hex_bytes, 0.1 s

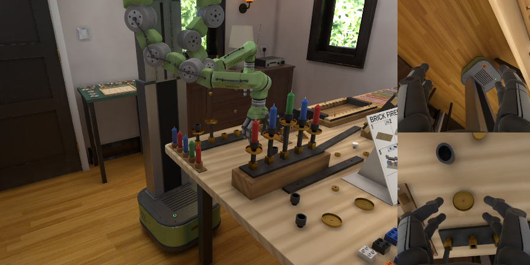R 257 541 1204, 0 100 0, -91 0 -41, 76, tips 18 -46 147, 18 46 147, -18 46 147, -18 -46 147. L 296 472 1722, 0 100 0, -13 0 -99, 126, tips 18 74 147, 18 -74 147, -18 -74 147, -18 74 147. Base. Camera 599, -1 40 92, 100 2 0

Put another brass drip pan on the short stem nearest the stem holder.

7F67FF8627F97F480D78B800800800800800800800800800800800800800800800800800800000800800800800800800800800800800800800800800800
